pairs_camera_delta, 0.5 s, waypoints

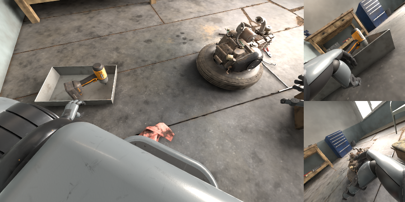R 473 -35 424, -61 -45 65, 74 -62 27, 96, tips 17 -13 122, 29 106 123, 6 107 125, -18 107 121. L -433 48 794, 0 1 100, 2 100 -1, 38, tips 17 -19 123, 26 -75 125, 6 -72 125, -15 -76 121. Camera 756, 0 -51 -86

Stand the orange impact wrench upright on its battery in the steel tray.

R: position x=+0 y=+0 z=+0 rotation rx=+0.0 ry=+0.0 rz=-0.1 | L: position x=+5 y=-21 z=+10 rotation rx=+0.0 ry=+0.1 rz=+0.4 grip=+7 thumb thumb_x=+0 thumb_y=+0 thumb_z=+0 index index_x=+0 index_y=+0 index_z=+0 middle middle_x=+0 middle_y=-15 middle_z=+1 ring ring_x=+0 ring_y=+1 ring_z=-1
